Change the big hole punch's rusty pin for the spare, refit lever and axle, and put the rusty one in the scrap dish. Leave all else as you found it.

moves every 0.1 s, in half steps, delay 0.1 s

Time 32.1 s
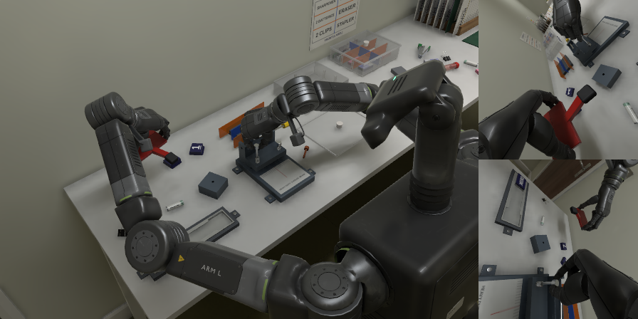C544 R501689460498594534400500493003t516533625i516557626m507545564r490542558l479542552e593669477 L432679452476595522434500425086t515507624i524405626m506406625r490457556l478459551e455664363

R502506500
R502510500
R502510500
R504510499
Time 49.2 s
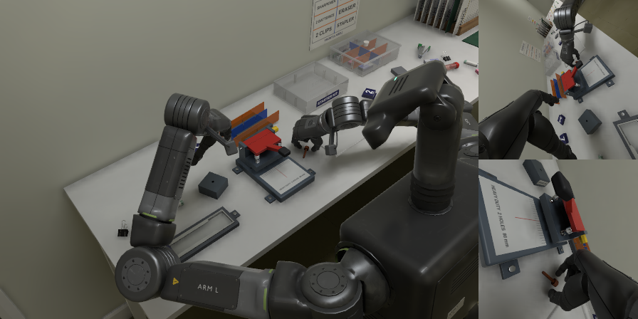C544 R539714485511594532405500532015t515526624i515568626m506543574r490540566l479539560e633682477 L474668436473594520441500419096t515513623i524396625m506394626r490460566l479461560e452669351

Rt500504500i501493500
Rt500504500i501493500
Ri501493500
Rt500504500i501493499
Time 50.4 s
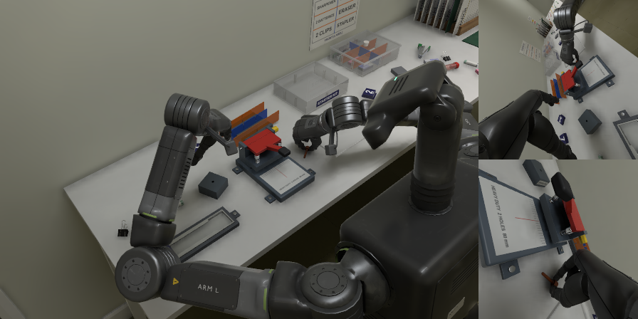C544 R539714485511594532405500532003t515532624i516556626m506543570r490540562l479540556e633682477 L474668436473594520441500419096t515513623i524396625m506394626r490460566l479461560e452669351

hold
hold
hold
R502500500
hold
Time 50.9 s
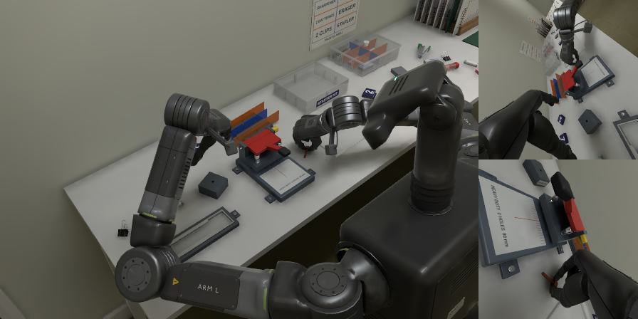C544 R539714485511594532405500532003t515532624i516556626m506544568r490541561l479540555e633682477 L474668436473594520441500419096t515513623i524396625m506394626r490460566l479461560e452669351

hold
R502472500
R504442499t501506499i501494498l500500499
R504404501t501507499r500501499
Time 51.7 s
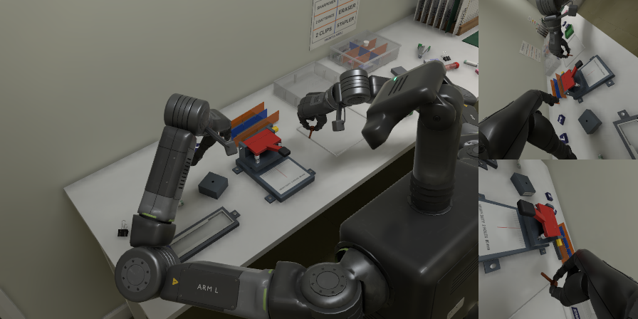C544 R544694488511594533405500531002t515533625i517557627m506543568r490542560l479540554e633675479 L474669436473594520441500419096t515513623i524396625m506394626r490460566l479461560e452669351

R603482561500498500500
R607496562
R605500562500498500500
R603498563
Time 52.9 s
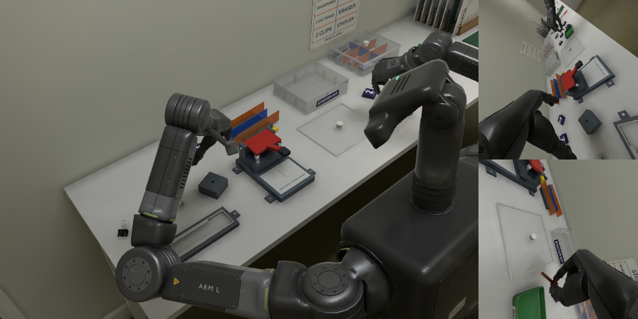C544 R602692523509594533404500528002t515532625i516556626m506543568r490542560l479540554e679656454 L475669436473594520441500419096t515513623i524396625m506394626r490460566l479461560e452669351

R568546539
R539538523
R517518508
hold
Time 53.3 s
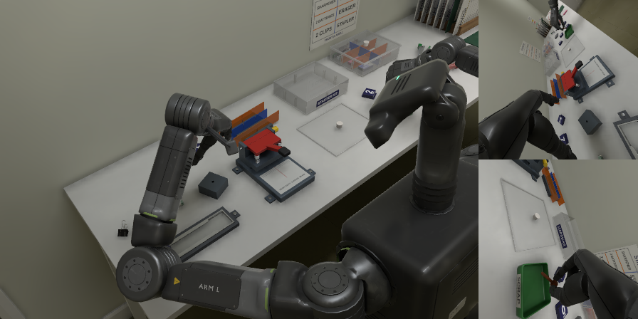C544 R614699530509594533404499528002t515532625i516556626m506543568r490542560l479540554e682653450 L475669436473594520441500419096t515513623i524396625m506394626r490460566l479461560e452669351

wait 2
R500496498
hold
R496494499
R496494497
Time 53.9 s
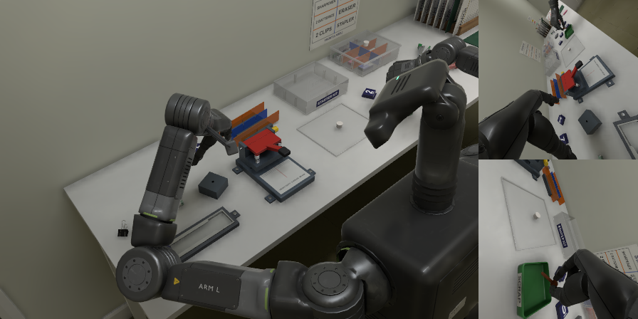C544 R614699530509594533404500528002t515532625i516556626m506543568r490542560l479540554e682653450 L474669436473594520441500419096t515513623i524396625m506394626r490460566l479461560e452669351

hold
hold
hold
R507522495
R511546492
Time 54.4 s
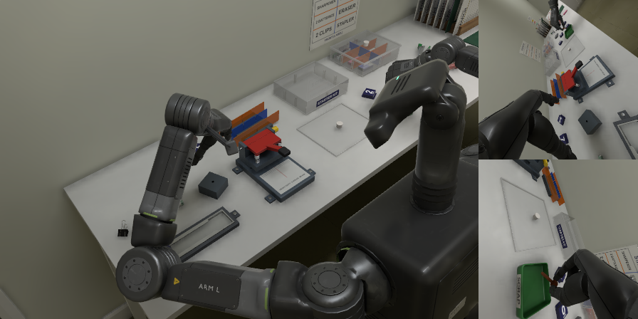C544 R613699530509594533404500528002t515532625i516556626m506543568r490542560l479540554e682653450 L474669436473594520441500419096t515513623i524396625m506394626r490460566l479461560e452669351

R511560492
R507554493
R503540496
R501528496t500504499i501496499
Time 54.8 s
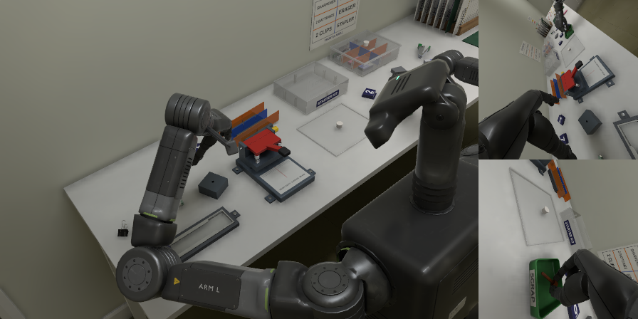C544 R615710529509594533404500528002t515532625i516556626m506543568r490542560l479540554e682653449 L475669436473594520441500419096t515513623i524396625m506394626r490460566l479461560e452669351

R500514498t500501500i500499500
Rt500499500i500501500
Rt500499500
Rt501498500i500502500
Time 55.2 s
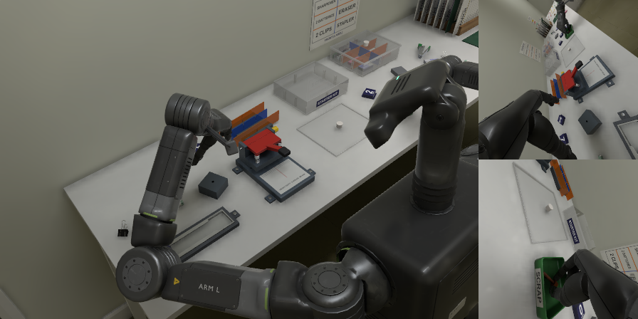C544 R615713529509594533404500528004t515531625i516558626m506543568r490542560l479540554e682653450 L474669436473594520441500419096t515513623i524396625m506394626r490460566l479461560e452669351

Rt501498500i500503500
Rt500494499i499508499m500500501r500500501l500500501
Rt500496500i499510499m500500502r500500502l500500502
Rt500499500i499509499m500500502
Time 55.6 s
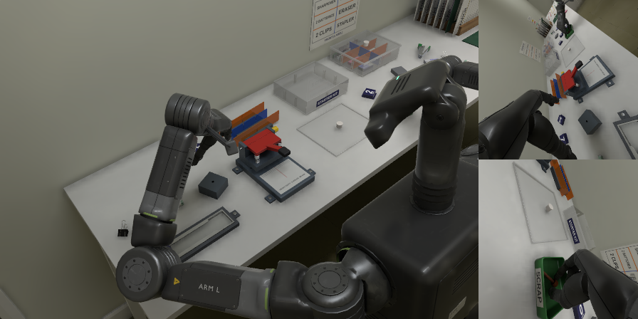C544 R615713529509594533404500528010t515527624i516562626m506544569r490542561l478540555e682653450 L474669436473594520441500419096t515513623i524396625m506394626r490460566l479461560e452669351

Rt500502500i500502500m500500502r500500502l500500502
Rt500503500i500498500m500500502r500500502
Rm500500502r500500502l500500502
Rm500500502r500500502
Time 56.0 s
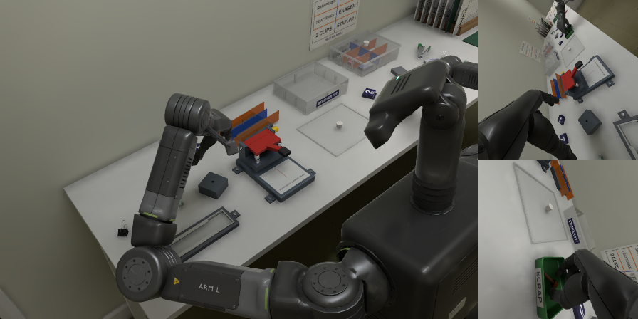C544 R615713529509594533404500528011t515528625i515566625m506543571r490542563l478540557e682653450 L474669436473594520441500419096t515513623i524396625m506394626r490460566l479461560e452669351

Rm500500502
Rm500500502r500499501l501499501
Rr500499501
R500480498
R500452498e505506495
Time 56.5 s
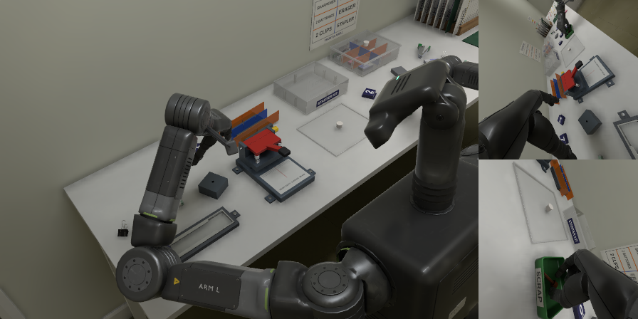C544 R615713529509594533404500528010t515529625i515565625m507543574r490541565l479540559e682653450 L474669436473594520441500419096t515513623i524396625m506394626r490460566l479461560e452669351

R496424488e507496489
R494410471e512488482
R491410449t500494500i500505500e517478474
R489408433t500488500i500511500e520476467
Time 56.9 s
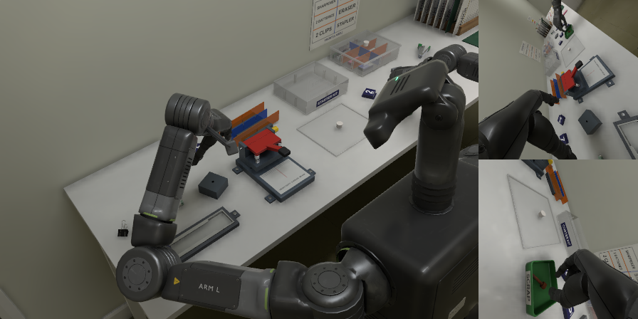C544 R615702528509594533404500528010t515529625i515565625m507543574r490541566l479539559e683652448 L474669436473594520441500419096t515513623i524396625m506394626r490460566l479461560e451669351

R488412423t500484500i500516500e521482465
R487416421t500482500i500517500e519482465
R486420425t500484500i500515500
R487428431
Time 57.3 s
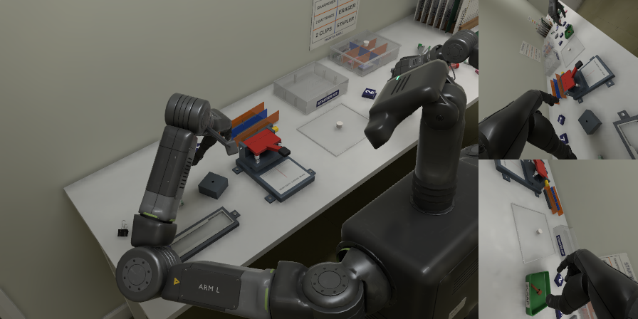C544 R613686515509594533404500528034t515513625i515582625m507543574r490541566l479539559e687648441 L475668436472594520441500419096t515513623i524396625m506394626r490460566l479461560e452669351

R491446449
R496470470
hold
hold
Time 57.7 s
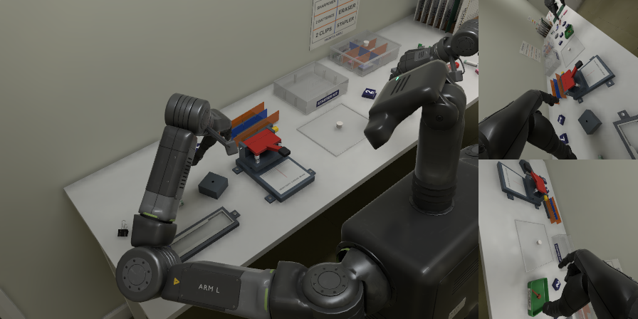C544 R611675505509594533404500528049t515502625i515591625m507543574r490541566l479539559e689646437 L474669436473594520441500419096t515513623i524396625m506394626r490460566l479461560e452669351

hold
hold
hold
R500496498
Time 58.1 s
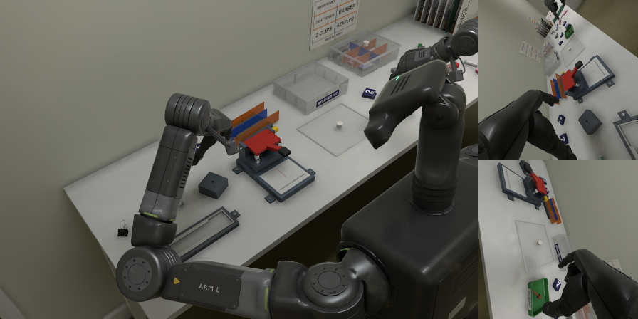C544 R611675505509594533404500528050t515502625i515591625m507543574r490541566l479539559e689646437 L475669436473594520441500419096t515513623i524396625m506394626r490460566l479461560e452669351

hold
hold
hold
hold
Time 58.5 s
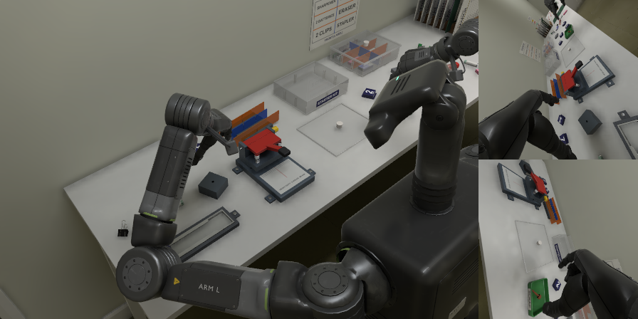C544 R611675505509594533404500528050t515502625i515591625m507543574r490541566l479539559e689646437 L475669436473594520441500419096t515513623i524396625m506394626r490460566l479461560e452669351

done
